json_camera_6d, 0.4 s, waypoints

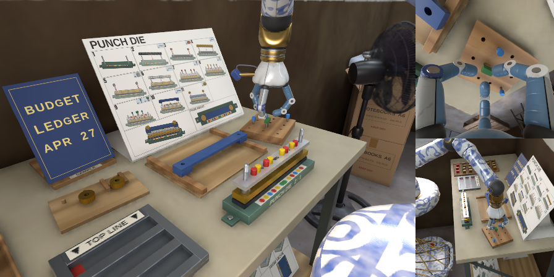R 163 -62 725, 1 90 44, 50 -39 78, 27, tips 0 -22 133, 18 11 132, -19 11 133. Base. Camera 1126, -2 -90 -44
{"arm": {"position": [0.163, -0.062, 0.725], "rotation": [-0.867, -0.209, 0.452, 0.498, -0.387, 0.776], "gripper": 0.027, "thumb": [0.000, -0.022, 0.133], "index": [0.018, 0.011, 0.132], "middle": [-0.019, 0.011, 0.133]}, "base": [0.000, 0.000, 0.000]}

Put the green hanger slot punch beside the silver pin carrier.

{"arm": {"position": [0.165, -0.050, 0.732], "rotation": [-0.868, -0.210, 0.450, 0.497, -0.389, 0.776], "gripper": 0.018, "thumb": [0.000, -0.016, 0.132], "index": [0.012, 0.008, 0.131], "middle": [-0.013, 0.008, 0.131]}, "base": [0.000, 0.000, 0.000]}
